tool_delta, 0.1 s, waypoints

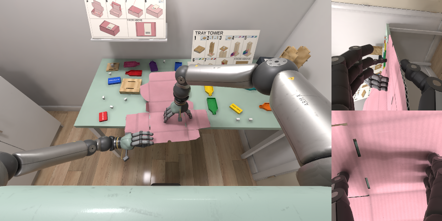R 70 687 417, -1 100 0, -100 -1 -4, 126, tips 0 -76 145, 23 74 146, 0 74 146, -23 74 147. L -79 682 269, 100 3 7, -3 100 -1, 44, tips 0 32 145, 23 -30 147, 0 -30 146, -23 -31 147. Base. Head 0 56. Camera 1504, 0 83 56, 100 0 0

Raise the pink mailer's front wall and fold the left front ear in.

R502499511501499500491t500513504i500494503m500496502r500492503 L496487505500500500501t500501501i500500500m500500500r500500500 B500500500
